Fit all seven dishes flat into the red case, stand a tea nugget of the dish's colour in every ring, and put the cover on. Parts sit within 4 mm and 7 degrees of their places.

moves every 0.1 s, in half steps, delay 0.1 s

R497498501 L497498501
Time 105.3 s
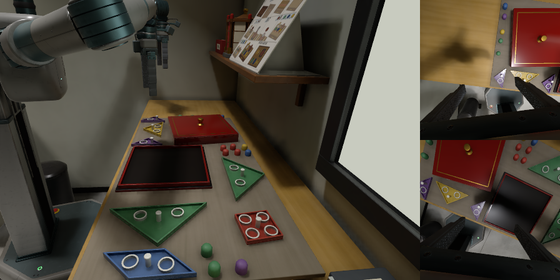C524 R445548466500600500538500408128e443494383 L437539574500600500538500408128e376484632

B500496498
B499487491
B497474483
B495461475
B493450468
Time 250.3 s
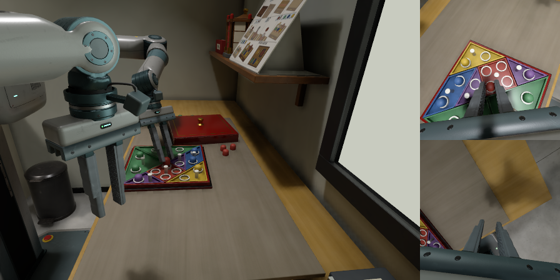C524 R455572335500600500445500417031e395507276 L465597427529590467425500434024e436514531

hold
L499498502499500502500
L500500500
L500502500
L498504499
L498504499
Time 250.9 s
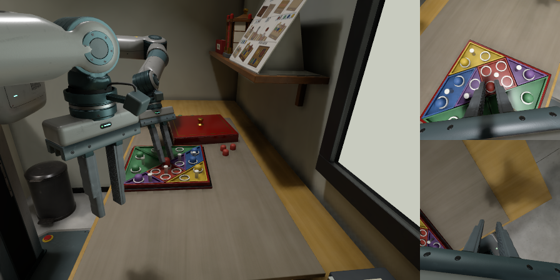C524 R455572335500600500445500417031e395507276 L465598427529590467425499434024e436515531

L498504499498500499500
L497506501
L497508501
L497508501
L497508501
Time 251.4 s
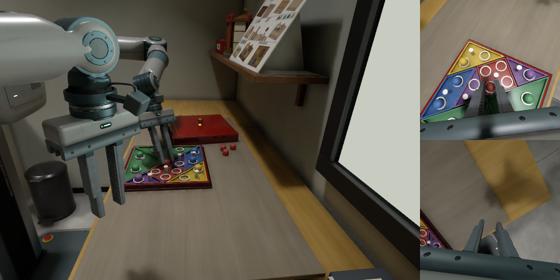C524 R455572335500600500445500417031e395507276 L465599427529590466425499434024e436516531

L497508501
L497506501
hold
hold
hold
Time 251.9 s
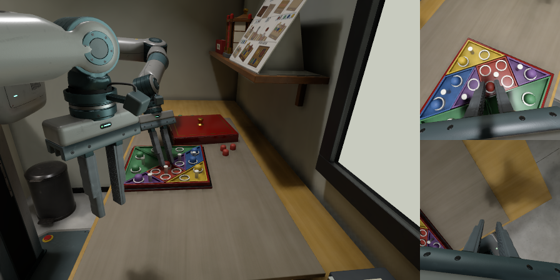C524 R455572335500600500445500417031e395507276 L465601427529590466425499434024e436517531

L497500501500500500507
hold
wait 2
L497496501
L497484501
L499470504
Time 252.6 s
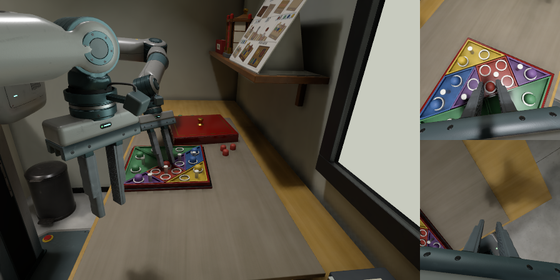C524 R455572335500600500445500417031e395507276 L465601427529590466425499434031e436517531

L509454511500496500500
L523444520501492503505
L548452539503482505500
L573466558504474506500
L596482579504466508500
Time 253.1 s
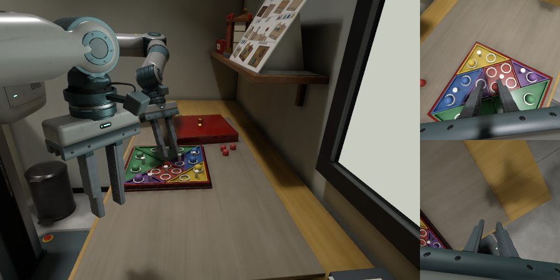C524 R455572335500600500445500417031e395507276 L470593430529590468429498430036e436512532

L613492591504460508500
L623496599504456508500
L626496602504454506500
L627496604504452506500
L627496604505452504500e507500485
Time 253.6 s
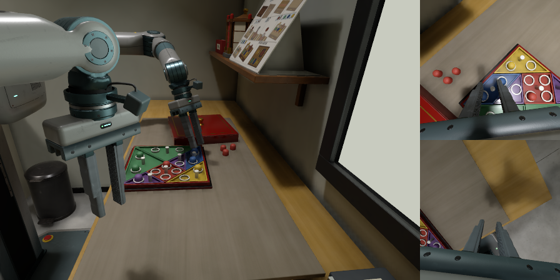C524 R455572335500600500445500417031e395507276 L493592448531593480451497413036e434510536

L627498604503452503500e510500478
L626498602504452501500
L617506597504456499500
L604508586504460499500
L579516567503468497500
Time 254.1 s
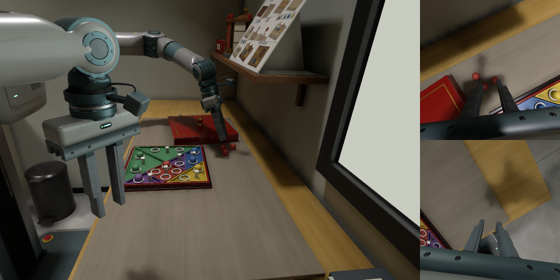C524 R455572335500600500445500417031e394507276 L518592468533594492481498402036e436510533

L555518548503478497500
L531514527
L514506513501494498500
hold
hold
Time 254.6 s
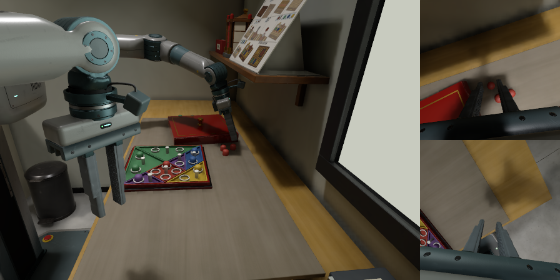C524 R455572335500600500445500417031e394507276 L527595476534594498493500400036e437513528

hold
L498510499
L498522499
L498534499
L498540499
L497538501
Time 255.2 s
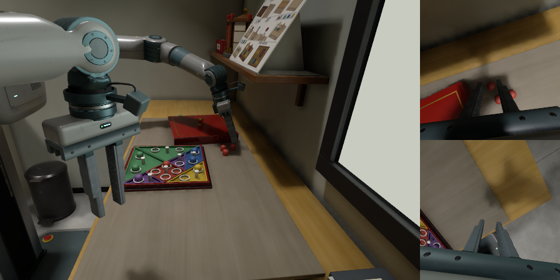C524 R455572335500600500445500417031e394507276 L527598476534594498494500400036e438515528

L497532501
L497522501
L497512501
hold
hold
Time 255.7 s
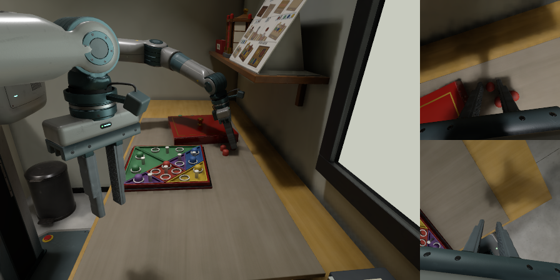C524 R455572335500600500445500417031e394507276 L527604475534594498494500400036e438519527

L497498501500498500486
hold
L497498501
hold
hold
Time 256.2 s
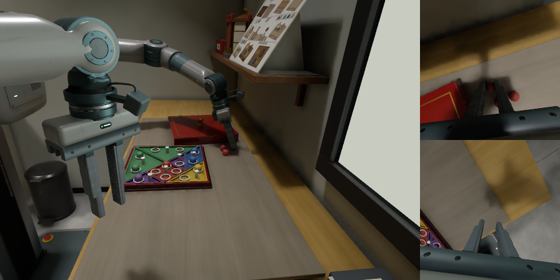C524 R455572335500600500445500417031e394507276 L527604475534594498495500400024e438519526

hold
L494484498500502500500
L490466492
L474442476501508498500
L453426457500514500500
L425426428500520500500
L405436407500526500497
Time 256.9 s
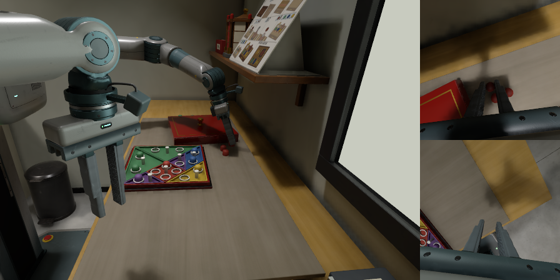C524 R455572335500600500445500417031e394507276 L524598472535594497491500400024e437514528

L389460391500530500500
L382478382499534502500
L377492378499534502500
L375496376499536502500
L375500376499536502500
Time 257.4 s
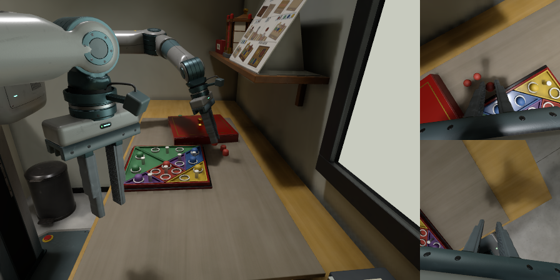C524 R455572335500600500445500417031e394507276 L504589451534594490472500404024e437507528

L377506376499534502500e516498446
L387522386499532502500e517506438
L397538398499528502500e515520442
L421544423499522502500
L442538447498516499500
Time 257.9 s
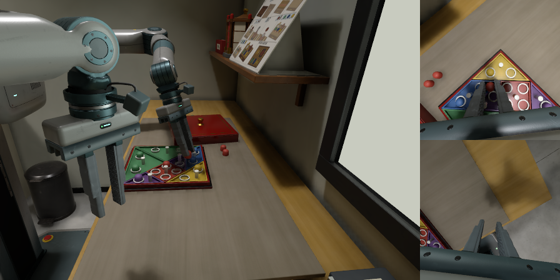C524 R455572335500600500445500417031e395507276 L482592427530594483451500413024e440507518

L466524470498510499500
hold
hold
hold
hold
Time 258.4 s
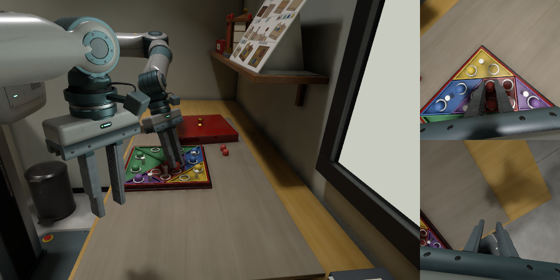C524 R455571335500600500445500417031e395507276 L474597420529594481445500417024e441511514

hold
L499500502
L499502502
L499504502
L499506502
L499506502
hold
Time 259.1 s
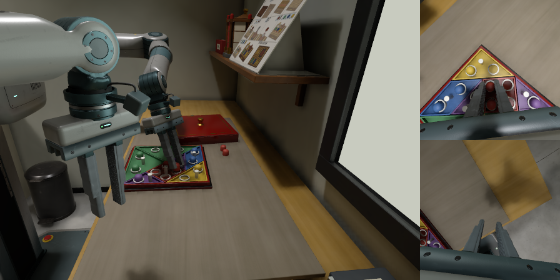C524 R455572335500600500445500417031e395507276 L475598419529594480444500417024e441511513

L499504502
L497506501
L497510501
L497510501
hold
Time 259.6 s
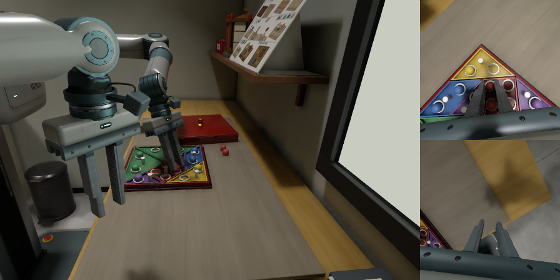C524 R455572335500600500445500417031e395507276 L475600419529594480444500417024e441512513

L497504501
hold
hold
hold
hold
L497500501499500502507
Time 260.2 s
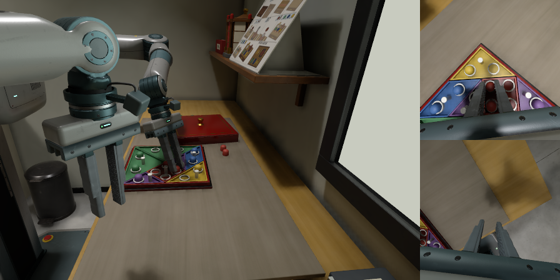C524 R455572335500600500445500417031e395507276 L475601419529594480444500417024e441513513

hold
hold
L499496502500500500500
L499488502
L497476501
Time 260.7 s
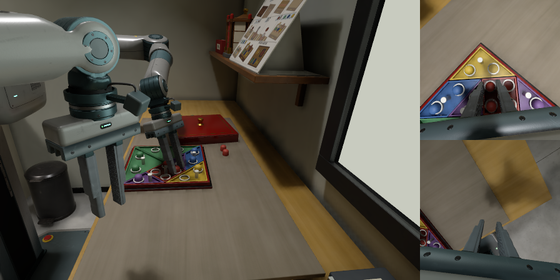C524 R455572335500600500445500417031e395507276 L475601419528594480444499417031e441513513

L498454506
L500432513500498500500
L506422534500496500505
L511428561500492500500
L519446595502488501500
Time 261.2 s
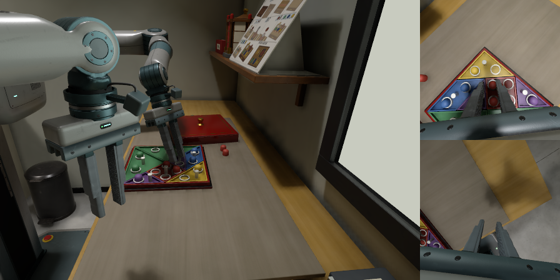C524 R455572335500600500445500417031e395507276 L475591422528594481446499416031e441508515

L525466627501484503500
L532482648501480503500
L533494659501480503500
L533498663502478501500e449494614
L533498663500478500500e447498607
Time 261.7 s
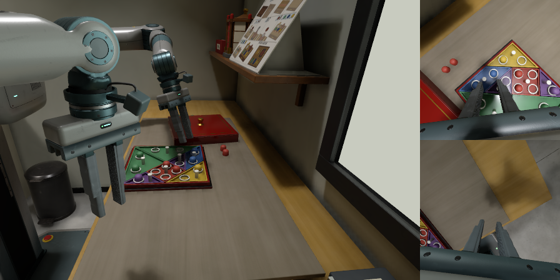C524 R455571336500600500445500417031e395507276 L481586448529594485456499410036e435503534

L535498666500478500500e441496605
L535498666502478501500
L535500666502478501500
L535498666502478501500
L535498666500478500500
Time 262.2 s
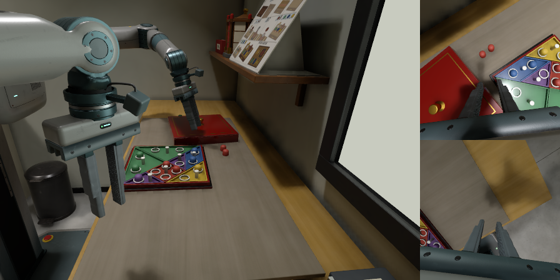C524 R455572335500600500445500417031e394507276 L488586480531595490469500405036e423502555

L533498665500478500500
L535498666500478500500e443506563
L535498666501478498500e448506554
L535498666501478498500e456504544
L533498665501478498500
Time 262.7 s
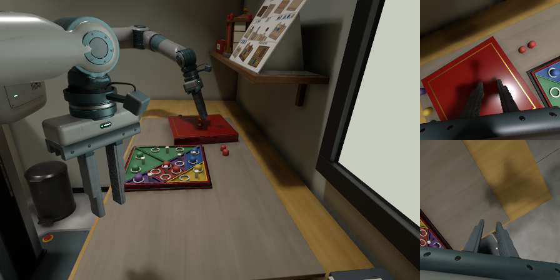C524 R455571335500600500445500417031e394507276 L495586513532595494484499401036e411504569

L535498666501478498500
L535498664501478498500
L535500664501478498500
L535504664501478498500
L533516659501480496500
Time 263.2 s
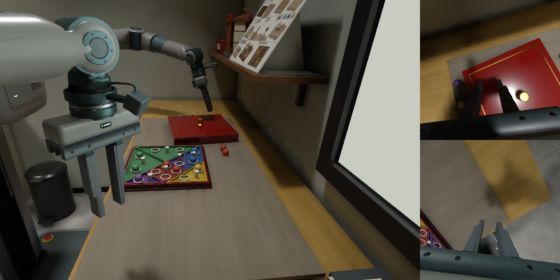C524 R455571336500600500445500417031e394508276 L503586545533594499499499400036e403506577

L528536647501480496500e502524501
L524548622501484496500e508530496
L519546589503488499500
L511534556503492499500
L505518529
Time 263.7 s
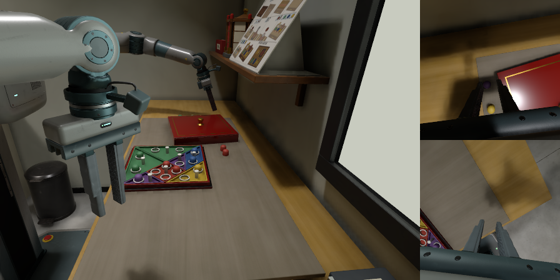C524 R455571336500600500445500417031e394507276 L508593571534594503510499400036e402511578

hold
L499500504
hold
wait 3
L497498497
hold
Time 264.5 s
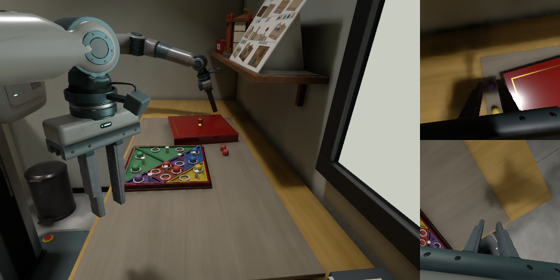C524 R455571336500600500445500417031e394507276 L508595573534594504511500401036e402513577

hold
hold
L500508500
L500520500
L501534498
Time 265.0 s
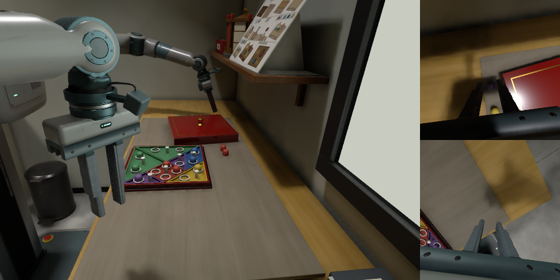C524 R455571336500600500445500417031e394507276 L508596573534594504511500401036e402513577

L499540497
L499538497
L498532499
L498522499
hold
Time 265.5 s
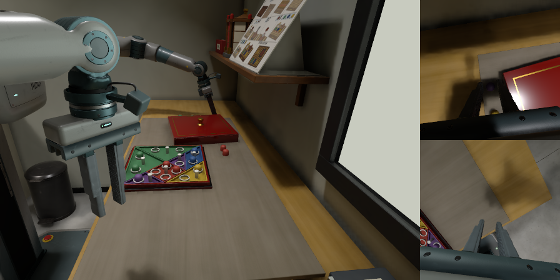C524 R455571336500600500445500417031e394507276 L509603573534594504511500401036e403516576

L498504499
hold
L497500501500500500486
hold
hold
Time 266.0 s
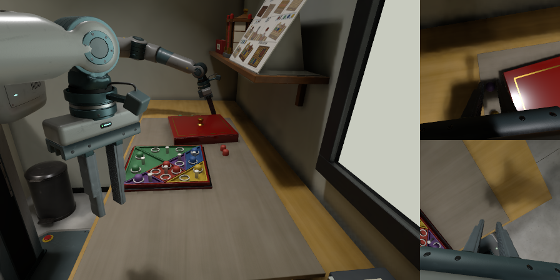C524 R455571336500600500445500417031e394507276 L509605573534594504511500401023e404517576

L498498499
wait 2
L498482499
L498464499
L497436497500498500500
L494418487
L489408465500492500500
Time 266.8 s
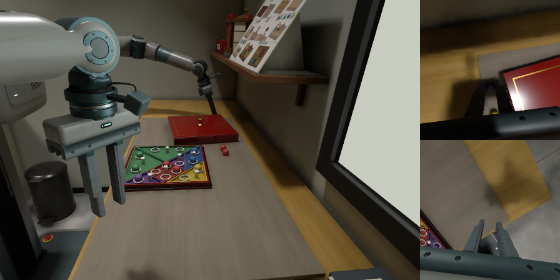C524 R455571336500600500445500417031e394507276 L509600573534594504512500401024e403515576

L483408437500488500500
L474430402500480500500e504452495
L466454375500476500500e513456486
L459476353500472500500
L456490344500468500500
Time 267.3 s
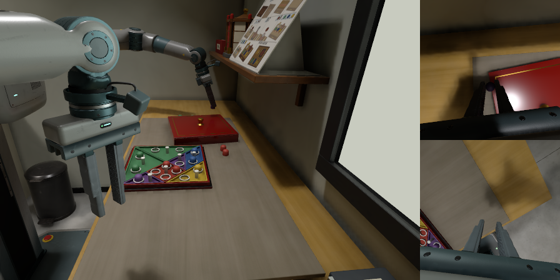C524 R455571336500600500445500417031e394507276 L506585559534594507521500402024e402506577

L456494337500468500500
L456496337500466500500
L456498337499468502500
L456500337497468501500
L456500337498468499500
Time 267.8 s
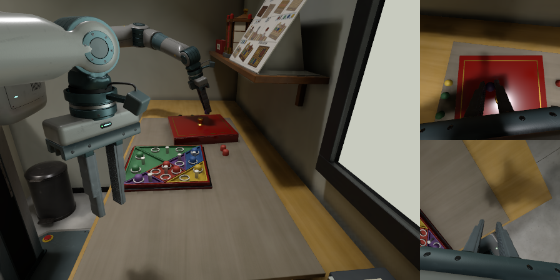C524 R455571336500600500445500417031e394508276 L498584527532594515541500409024e411501569

L456500337500466500500e578488402
L456498337500466500500
L456498337500468500500
R497498501 L456498337500468500500
L456498337500468500500
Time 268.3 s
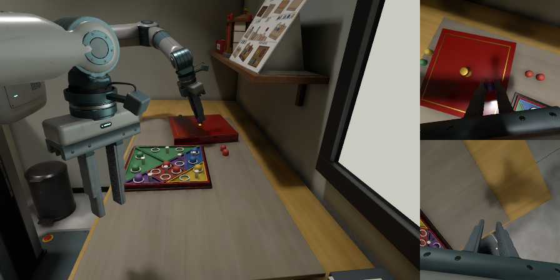C524 R455571335500600500445500417031e394507276 L490584494528594521561500421024e426499549

L456498337498468499500
L456498337498468499500
L456498337498468499500e547504343
L455502339498468499500e539510340
L458514349500470500500
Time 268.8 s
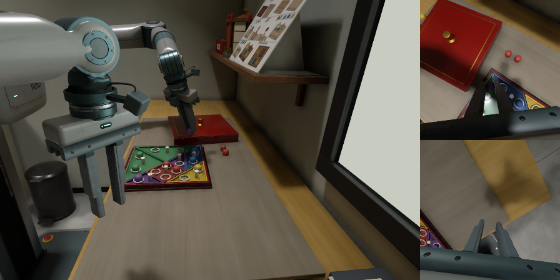C524 R455571335500600500445500417031e395507276 L482584462522594527577500436024e439500522

L462530363500474500500
L471552393498480499500
L479566425498486499500
L486564459
L492552480498496499500
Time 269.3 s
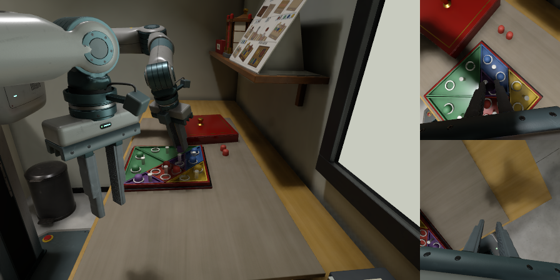C524 R455572335500600500445500417031e395507276 L476591436517594530587500450024e443506496

L496530492
L496514499
L497504501500500500500
hold
hold
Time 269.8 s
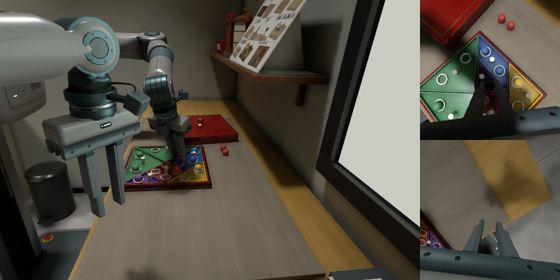C524 R455571335500600500445500417031e395507276 L475598433517594530588500452024e443511493

hold
hold
hold
L497498503
hold
L499498504
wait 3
L499502502
L499504502
L499506502
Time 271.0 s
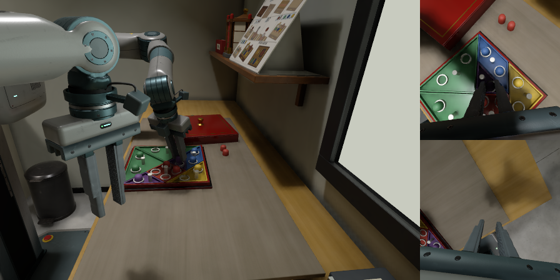C524 R455571335500600500445500417031e395507276 L475598434516594530588500452024e443511493

L499504502
L497504501
L497506501
L497508501
L499508502
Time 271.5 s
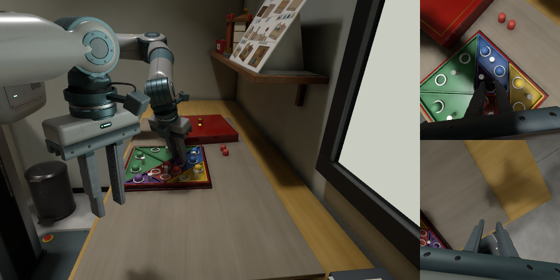C524 R455571335500600500445500417031e395507276 L475599434516594530588500452024e443512493

L499508502
L497506501
L497504501
hold
hold
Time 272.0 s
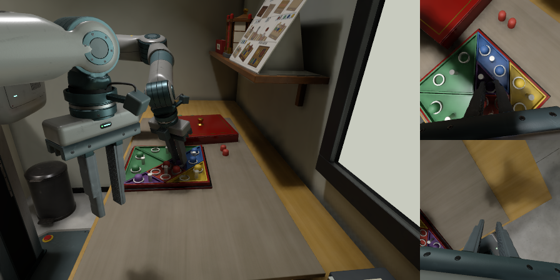C524 R455571335500600500445500417031e395507276 L475601434516594530588500452024e443513492

hold
L497498501500500500507
hold
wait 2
L497490501
L497478501
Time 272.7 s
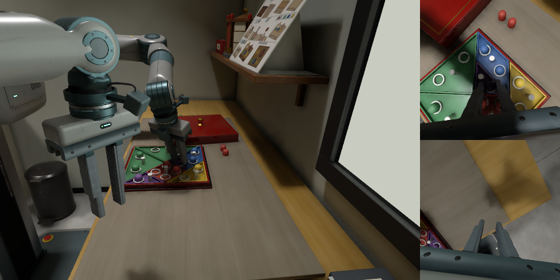C524 R455571335500600500445500417031e395507276 L475601434516594530588500452031e443513492

L503458505
L511438512
L530434525500498500505
L554444541500496500500
L583462560500494500500
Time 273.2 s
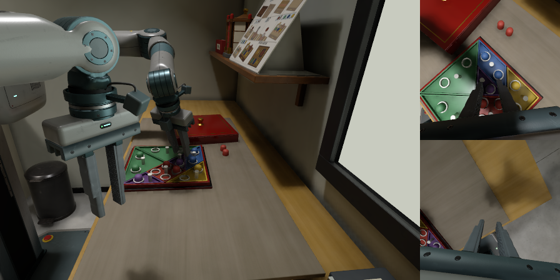C524 R455571335500600500445500417031e395507276 L478592436516594530588500452036e443508494

L607480576500492500500
L622490588500492500500
L631496595499492497500
L627506592499492497500
L619518586
